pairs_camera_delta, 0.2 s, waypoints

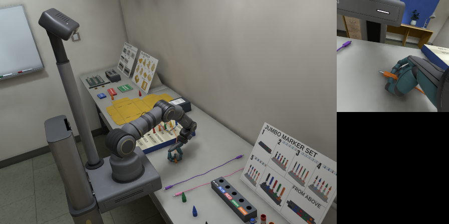R 40 275 1633, 14 98 -11, -99 14 3, 2, tips 14 28 90, 17 48 91, 5 37 57. Base. Camera 981, -14 -88 -45

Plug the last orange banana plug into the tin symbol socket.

position x=+0 y=-1 z=+0 rotation rx=-0.1 ry=+0.0 rz=+0.0 grip=-2 thumb thumb_x=+1 thumb_y=+8 thumb_z=-3 index index_x=+0 index_y=-8 index_z=-4 middle middle_x=+0 middle_y=+0 middle_z=-2 | base forward=+0 left=+0 turn_left=+0.0
